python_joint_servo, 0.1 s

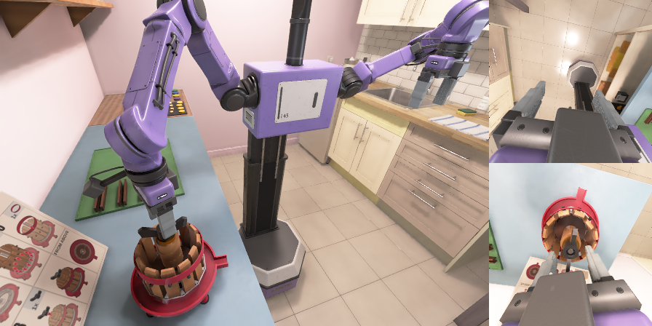R joints 160 28 -26 96 0 -64 -118, 439 -518 1093, 0 0 -100, 93 37 0, 56. L joints 152 61 60 114 -7 -130 96, 388 260 1267, 0 0 -100, 0 -100 0, 94. Torso joints 829. Base. Camera 803 -466 1468, -78 29 -56, 34 94 2
right.servo_j([2.800, 0.482, -0.447, 1.677, -0.008, -1.123, -2.060])
right.gripper.move(0.056)
left.servo_j([2.659, 1.063, 1.046, 1.982, -0.130, -2.263, 1.674])
left.gripper.move(0.094)
torso.move(0.829)
base.move(0.000, 0.000, 0.000)

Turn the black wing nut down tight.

right.servo_j([2.766, 0.500, -0.440, 1.690, -0.035, -1.065, -2.074])
left.servo_j([2.661, 1.065, 1.046, 1.983, -0.129, -2.264, 1.674])
